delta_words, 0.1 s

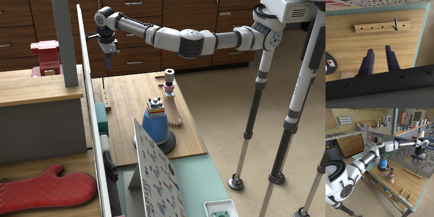R -211 878 1409, 0 100 1, -38 -1 93, 26. Base. Camera 1865, 2 62 79, 100 -3 0

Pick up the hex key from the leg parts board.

R left 30 down 31 away 40 ccw 1
